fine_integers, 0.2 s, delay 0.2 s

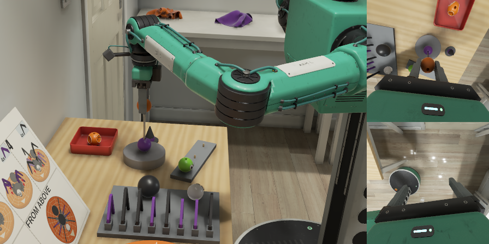R 401 -528 1154, 0 0 -100, 0 -100 0, 110. L 613 90 969, 0 0 -100, -20 -98 0, 35. Base. Camera 692 1273 1493, -14 -89 -43, -99 14 4
40095,-52807,115424,-31399,-5,32,11000,61290,9024,96944,31219,-3225,12,3484,0,0,0

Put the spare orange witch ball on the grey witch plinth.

40094,-52810,115417,-31408,-5,16,11000,61245,9027,96167,31225,-3229,11,3303,2,-1,0
